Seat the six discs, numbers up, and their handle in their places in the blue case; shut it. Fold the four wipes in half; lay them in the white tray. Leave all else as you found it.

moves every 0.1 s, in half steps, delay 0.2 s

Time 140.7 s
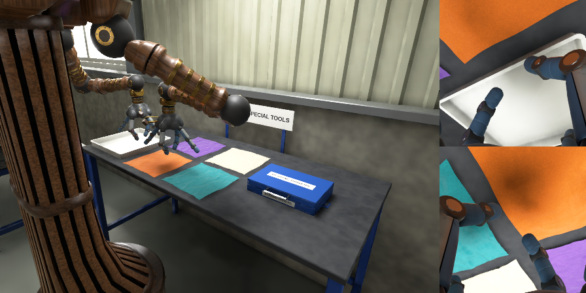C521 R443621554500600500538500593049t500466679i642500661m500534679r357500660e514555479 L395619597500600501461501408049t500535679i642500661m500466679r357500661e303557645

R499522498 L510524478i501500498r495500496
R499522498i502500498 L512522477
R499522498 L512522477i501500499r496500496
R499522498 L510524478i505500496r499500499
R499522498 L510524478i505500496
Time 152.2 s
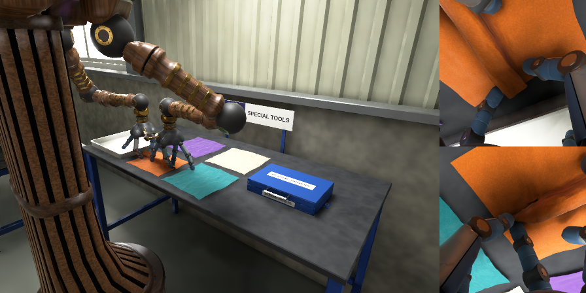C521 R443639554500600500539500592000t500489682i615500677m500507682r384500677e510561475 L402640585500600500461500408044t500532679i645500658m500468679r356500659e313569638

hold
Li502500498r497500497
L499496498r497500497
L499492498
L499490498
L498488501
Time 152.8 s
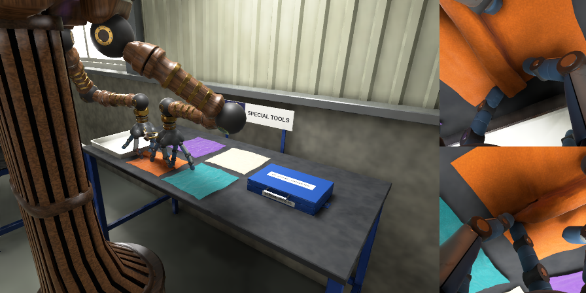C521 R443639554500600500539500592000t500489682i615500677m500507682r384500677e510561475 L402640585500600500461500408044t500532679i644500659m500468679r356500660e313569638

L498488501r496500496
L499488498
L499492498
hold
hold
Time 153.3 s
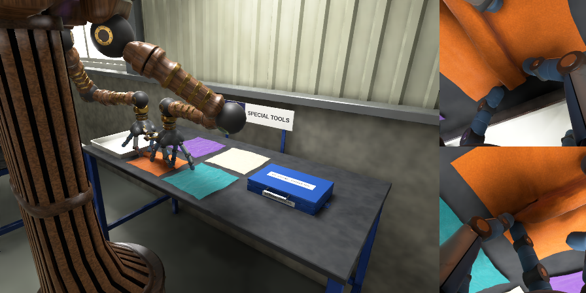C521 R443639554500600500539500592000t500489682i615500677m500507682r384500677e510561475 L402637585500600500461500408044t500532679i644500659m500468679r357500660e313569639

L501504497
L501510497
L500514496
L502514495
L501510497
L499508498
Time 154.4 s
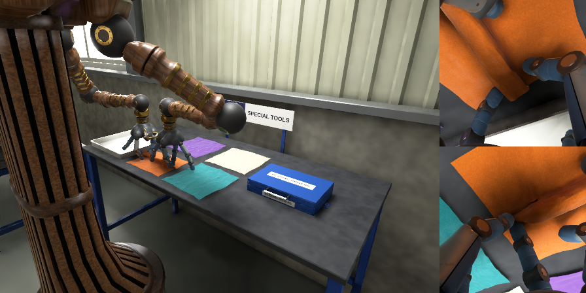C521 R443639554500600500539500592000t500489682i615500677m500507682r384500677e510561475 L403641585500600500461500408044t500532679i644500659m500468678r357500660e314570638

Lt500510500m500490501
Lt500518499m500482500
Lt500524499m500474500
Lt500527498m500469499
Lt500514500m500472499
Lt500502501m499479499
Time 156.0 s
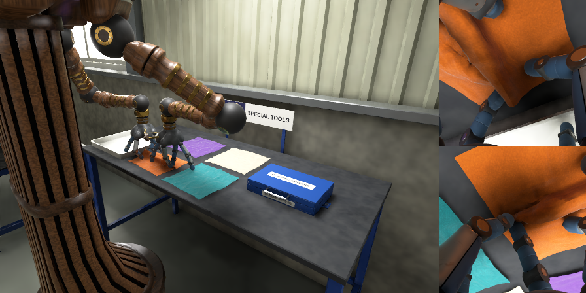C521 R443639554500600500539500592000t500489682i615500677m500507682r384500677e510561475 L403642585500600500461500408039t500534673i632500669m500475670r369500669e314570638

Lt500514503m500477505r484500489
Lt500517502i512500491m500476503r484500488
Lt500516501i507500494m500482501r491500493
Lt500514501i505500495m500485501
Lt500510500m500488501r496500496
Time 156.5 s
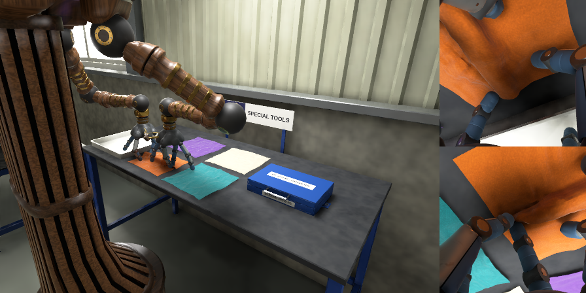C521 R443639554500600500539500592000t500489682i615500677m500507682r384500677e510561475 L403641585500600500461500408076t500549678i641500662m500453678r358500661e314570638

Lt500507500i505500496r497500497
Lt500504500m500492501
Lt500501500r496500496
Lt500499500m500495501
L498496501t500497500e503494507
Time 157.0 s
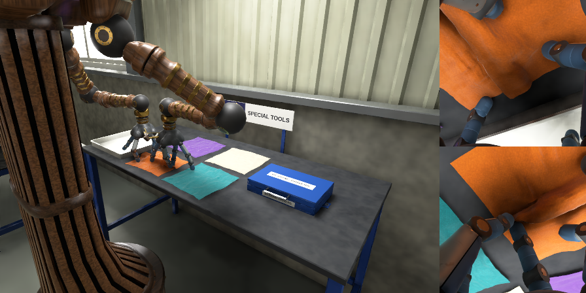C521 R443639554500600500539500592000t500489682i615500677m500507682r384500677e510561475 L403641584500600501461500408103t500563678i644500659m500441678r357500660e314570638

L498486501
L500480500t500496501m500500501
L499478498t500497500m500504500
L498482496m500505499
Lt500499500m500504499
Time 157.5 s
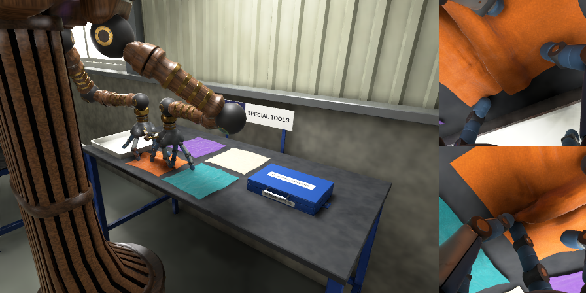C521 R443639554500600500539500592000t500489682i615500677m500507682r384500677e510561475 L403639585500600500462500408104t500560679i646500657m500437679r357500660e314569639

hold
hold
Lr497500498
Lt500494500m500506500
L498498496t500488500m500511500
L498498495t500488500m500512500
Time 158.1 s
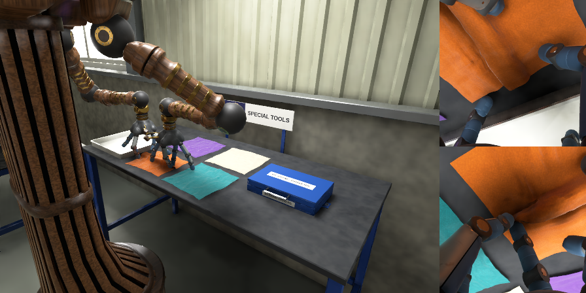C521 R443639554500600500539500592000t500489682i615500677m500507682r384500677e510561475 L403637585500600500461500408097t500558679i646500657m500441679r356500659e314569639

L495498494t500488500m500511500
L495496494t500489500m500511500
L498496495t500495500m500510500
L498498495t500496500m500505500
L498498495i499500500m500501500
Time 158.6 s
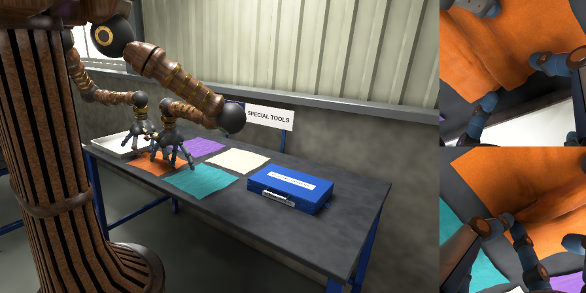C521 R443639554500600500539500592000t500489682i615500677m500507682r384500677e510561475 L402637584500600500461500408065t500541679i646500657m500456679r354500657e314569639

L498498495t500494498i497500502m500505498r502500502
L498498495t500499500i501500500m500502500r499500500
L496498495t500498499i500500501m500504499r501500501
L496496495t500495498i497500503m500507497r505500504
Lt500502501i500500501m500499501r500500499
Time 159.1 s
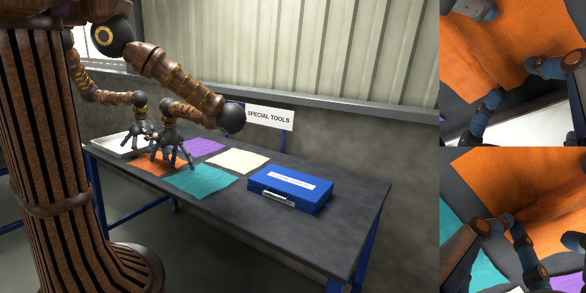C521 R443639554500600500539500592000t500489682i615500677m500507682r384500677e510561475 L402636583500600500461500408051t500535678i645500658m500464678r354500658e314570638

Lt500503501i501500499r495500496
L499500498r495500496
Lr495500496
L499500498i503500497r496500497
L499506498
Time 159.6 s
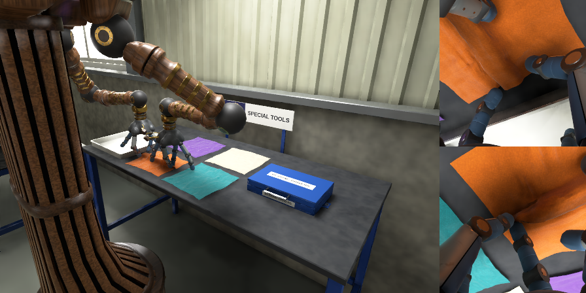C521 R443639554500600500539500592000t500489682i615500677m500507682r384500677e510561475 L401636582500600500461500408052t500536679i645500659m500464679r358500661e314570638

L499514498
L499518498r499500499
L497516499
L497512499
L500508500
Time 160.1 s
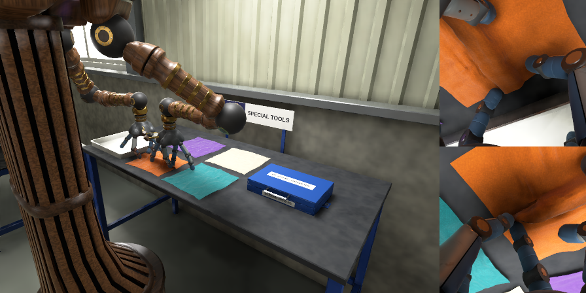C521 R443639554500600500539500592000t500489682i615500677m500507682r384500677e510561475 L401638582500600500461500408054t500537679i643500660m500464679r354500657e314570638

L500506500
L499506498
L499506498
L497506499
hold
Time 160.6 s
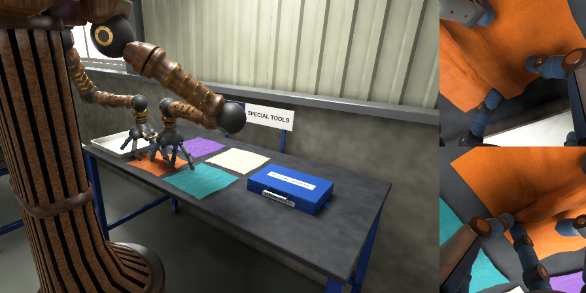C521 R443639554500600500539500592000t500489682i615500677m500507682r384500677e510561475 L401641582500600500461500408054t500537679i643500660m500464679r354500657e314571637

hold
Lt500496500i503500497m500505500
hold
Lt500499500m500500501
Lt500491496i501500499m500515494r503500503
Lt500481491i498500502m500528486r507500506
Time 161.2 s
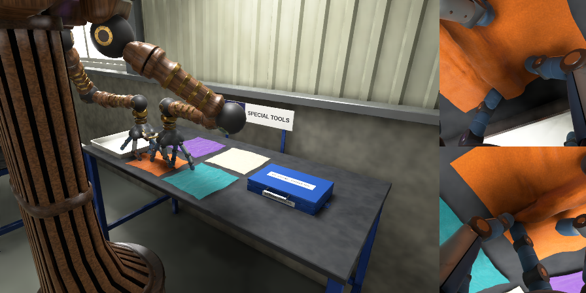C521 R443639554500600500539500592000t500489682i615500677m500507682r384500677e510561475 L401641582500600500461500408052t500536679i643500660m500464679r354500657e314570637

Lt500475487i494500505m500538478r507500506
L499500498t500482491i492500506m500526485r508500506
Lt500491496i492500506m500512494r508500506
Lt500494499i494500504m500506499r508500506
Lt500492497i498500501m500509497r508500505
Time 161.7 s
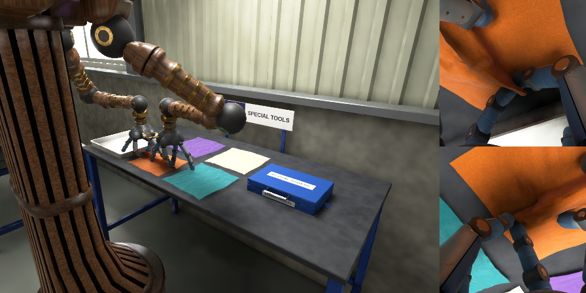C521 R443639554500600500539500592000t500489682i615500677m500507682r384500677e510561475 L401642582500600500461500408000t500514669i634500667m500494664r362500664e314571637

Lt500487495m500512496r508500505
Lt500484493i502500499m500514494r508500505
Lt500482492m500516493r508500505
Lt500479490m500519490r507500504
Lt500478488m500521488
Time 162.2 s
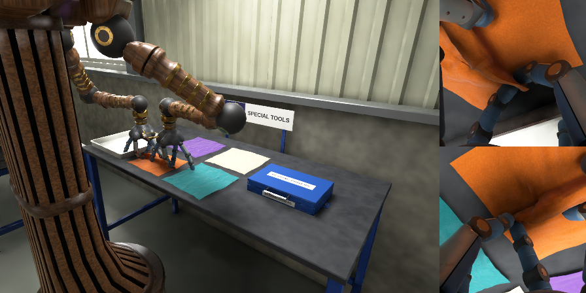C521 R443639554500600500539500592000t500489682i615500677m500507682r384500677e510561475 L401642582500600500461500408000t500514675i626500673m500496668r374500672e314571637

Lt500477486m500522485
Lt500477485m500524484r502500501
Lt500477484m500525482r502500501
hold
Lt500477484
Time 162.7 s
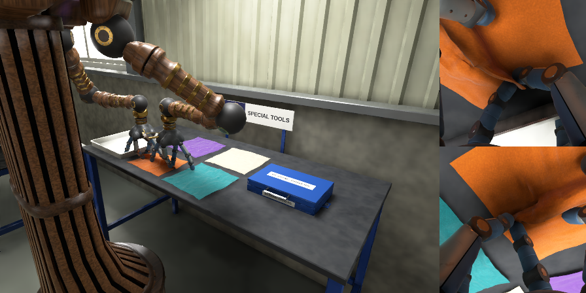C521 R443639554500600500539500592000t500489682i615500677m500507682r384500677e510561475 L401642582500600500462500408000t500512678i628500672m500495673r380500676e314571637

Lr501500500
hold
Lr502500500
Lr503500501
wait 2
R499494498 L498498495
R499490498 L498492495
R499488498 L499488498
R500486500 L500486500
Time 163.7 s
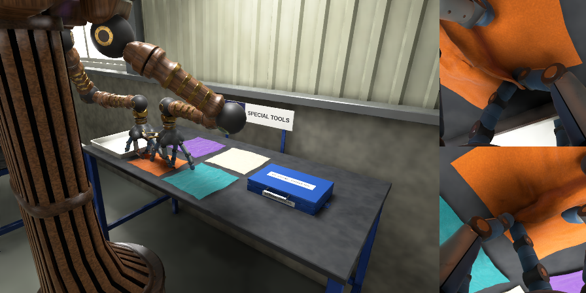C521 R443639554500600500539500592000t500489682i615500677m500507682r384500677e510561475 L401642582500600500461500408000t500513678i628500672m500495673r384500677e314571637

R500478500 L500478500
R497468499 L501470502
R497462497 L502466504
R499462498e509484511 L502466504e509490511
R499462498 L502466504
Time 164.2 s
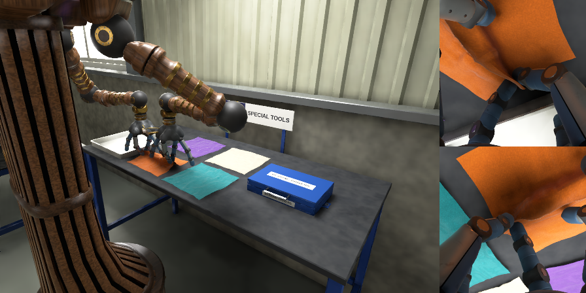C521 R442633554500600500539500592000t500489682i615500677m500507682r384500677e511560476 L401636583500600500461500408000t500513678i628500672m500495673r384500677e314570638

R500462500 L503464503
R500460500 L503462501
R499456498 L501460502e517474523
R497454499 L500458500e527452540
R497454499 L500456500e532444545
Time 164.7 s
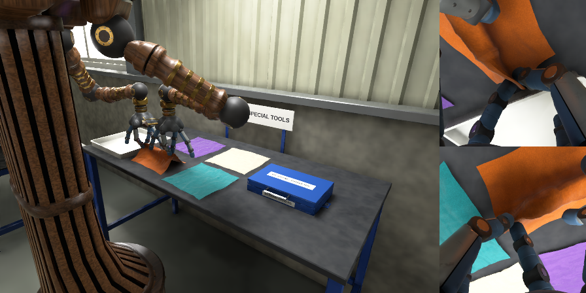C521 R443622554500600500539500592000t500489682i615500677m500507682r384500677e513556478 L402626584500600500461500408000t500513678i628500672m500495673r384500677e316568640

R499454498 L501456502e529446539
R499454498e519464522 L501456502e522456529
R497454499e529444529 L500456500e522456529
R499454498e525450526 L500456500e526448532
R499454498e522448523 L503456501e523454527
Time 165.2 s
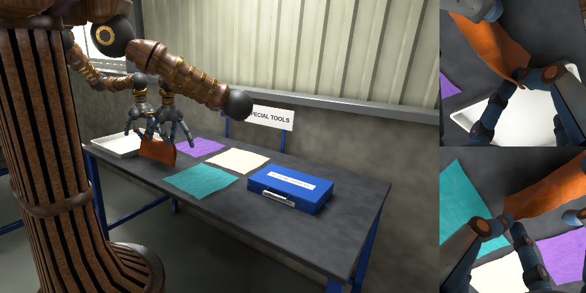C521 R443611554500600500539500592000t500489682i615500677m500507682r384500677e516551481 L403615584500600501462500408000t500513678i628500672m500495673r384500677e324555650

R499458498e522440525 L502460499e519456522
R499474498e516458517 L499474498e511468515
hold
hold
hold
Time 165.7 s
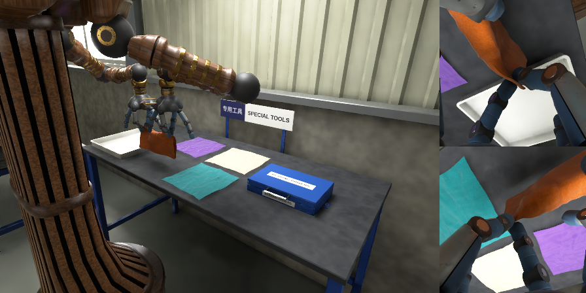C521 R443600554500600500539500592000t500489682i615500677m500507682r384500677e522537488 L403605585500600500461500408000t500513678i628500672m500495673r384500677e329543656

hold
hold
hold
hold
hold
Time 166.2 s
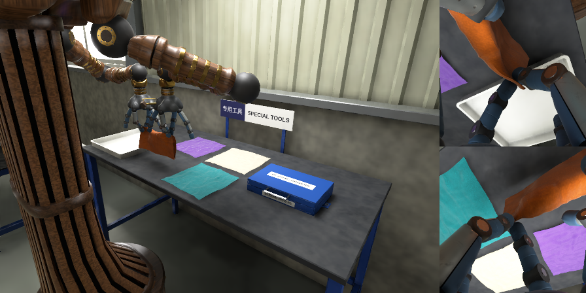C521 R443600554500600500539500592000t500489682i615500677m500507682r384500677e522537488 L403605585500600500461500408000t500513678i628500672m500495673r384500677e329543656

hold
hold
hold
hold
hold
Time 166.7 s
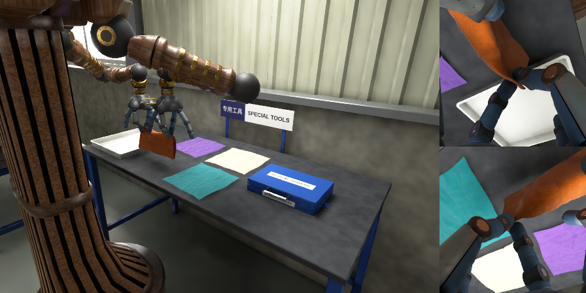C521 R443600554500600500539500592000t500489682i615500677m500507682r384500677e522537488 L403605585500600500461500408000t500513678i628500672m500495673r384500677e329543656

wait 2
R488498523504500498500 L491500524502500499500
R478498548505500498500 L480500549505500498500
R474500558507500497500 L476500562507500497500
R475500560507500497500 L475500560507502497500
R476500557507500497500e484500560 L476500557507502497500e439464506
R478498557507500497500e485498558 L478498557507500497500e440464503
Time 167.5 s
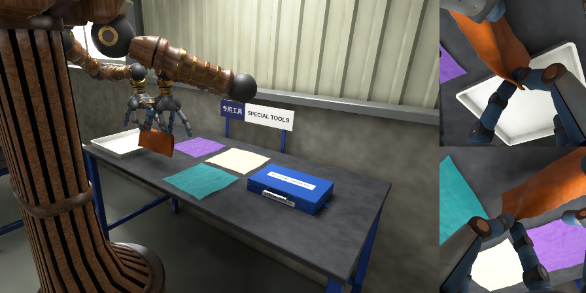C521 R439600562501600503539497592000t500489682i615500677m500507682r384500677e520539497 L400605593501600503461504408000t500513678i628500672m500495673r384500677e320540658

R477498557507502497500e482500552 L480498557507500497500e444470502
R477500555508502498500 L479500556507500497500e444472497
R477500555510500498500 L478500557507500497500
R479498556509500496500 L478500557507500497500
R478498554507500497500 L478498557508500498500
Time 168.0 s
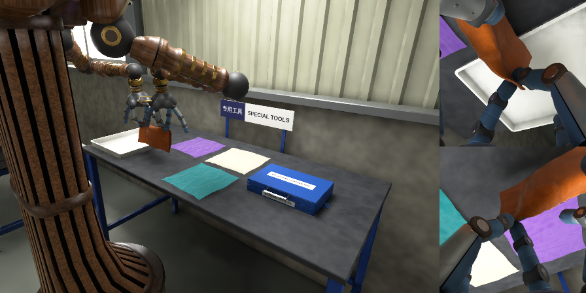C521 R433600579504600509539490591000t500489682i615500677m500507682r384500677e515539513 L394605610504599510461510409000t500513678i628500672m500495673r384500677e303531658

R477500555508500498500 L477498557508500498500
R477500555510500498500e478496543 L480500557507500497500e451472489
R478500554509500496500e477492546 L480500557507500497500
R479498556507500497500e476494544 L479498556507500497500
R477498555508500498500e474498540 L477498557507500497500
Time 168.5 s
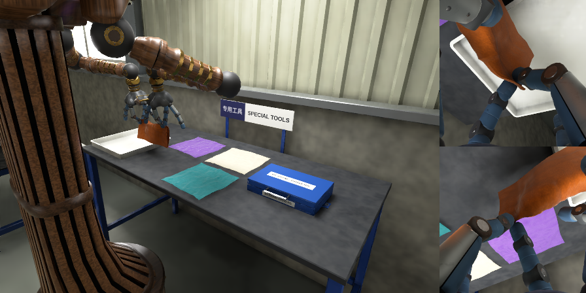C521 R428600593507599514539484591000t500489682i615500677m500507683r384500677e508539526 L389605625506599515461517410000t500513678i628500672m500495673r384500677e289524655

R477498555508500498500e474498538 L479500556507500497500
R478500554510500498500e472496539 L479500556507500497500
R478500554509500496500e472494539 L479498556507500497500
R479498556507500497500e471496537 L477498555507500497500
R477498557508500498500e467494539 L477500557508500498500
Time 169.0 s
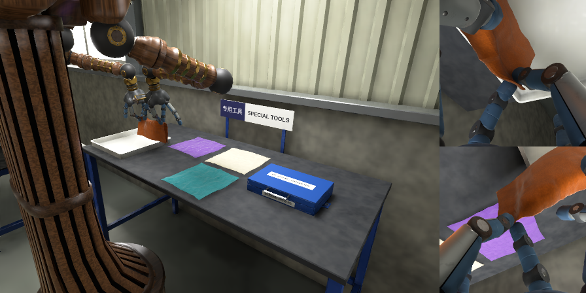C521 R422600610509597521539477589000t500489682i615500677m500507683r384500677e500538538 L383606641509597521461523411000t500513678i628500672m500495673r384500677e277518651

R477498555508500498500 L477500557508500498500
R478498554510500498500 L479498556507500497500
R478498554510500498500 L479498556507500497500
R478500554507500497500e466492536 L479498556507500497500e476488487
R477500555507500497500e464488536 L479498556509502496500e479486488
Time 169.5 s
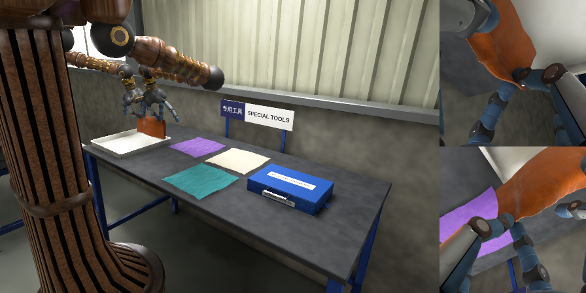C521 R415600628512595527538470587000t500489682i615500677m500507683r384500677e492536549 L377606660512595528462530413000t500513678i628500672m500495673r384500677e268514647

R477498555510500498500e465490534 L477500557509502496500
R479500551508500498500 L479500551507500497500
R487508530506500499500 L488508532
R497516508 L498516510
R503520497 L504520498
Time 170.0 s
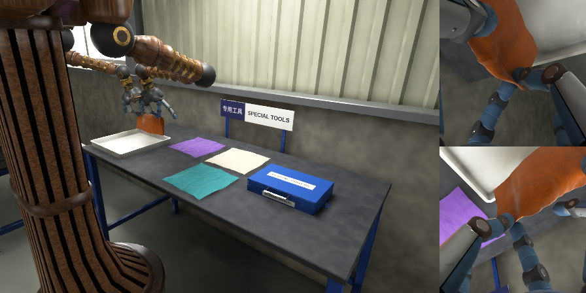C521 R409601643515593533538464585000t500489682i615500677m500507683r384500677e482534558 L371606676515593534462537415000t500513678i628500672m500495673r384500677e261511643

R504520498 L503518497
R502522499 L501520497
R501520497 L500520500
R501510497 L502512499
R501502497 L501502497
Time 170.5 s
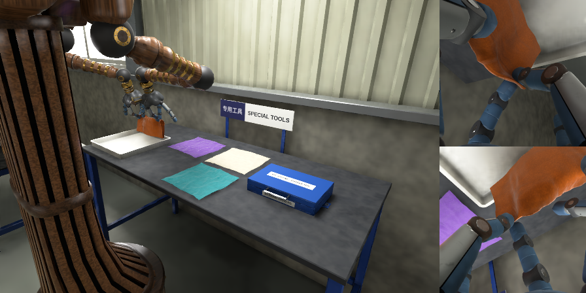C521 R409606645515593534538463585000t500489682i615500677m500507683r384500677e481537557 L371612678515593534462537415000t500513678i628500672m500495673r384500677e262515642

hold
hold
hold
hold
L501496497
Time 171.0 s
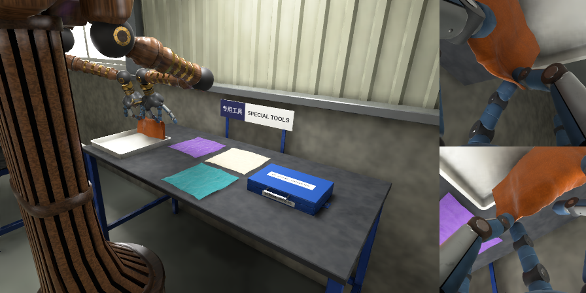C521 R409608645515593534538462585000t500489682i615500677m500507683r384500677e481538557 L371614678515593534462537415000t500513678i628500672m500495673r384500677e262516642

R500498496
L501496497
hold
hold
hold
hold
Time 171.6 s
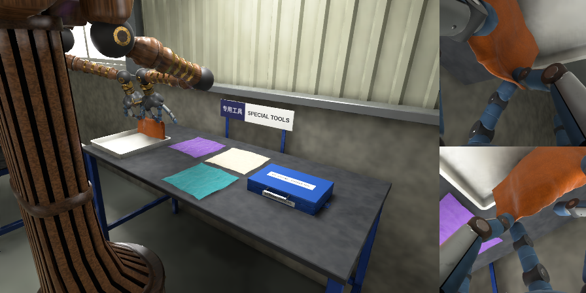C521 R409608645515593534538462585000t500489682i615500677m500507683r384500677e481538557 L371613678515593534462537415000t500513678i628500672m500495673r384500677e262516642

R498504492498500501500 L499502494500504500500
R497508488496500502500 L498506490498508501500
R496512486496500502500 L497506488498510501500e503490503
R495512485496500502500 L496506486498508501500
R493512484 L494508483498508501500
R490512483e496504502 L490512483500508500500
R487512482 L488512483500508500500
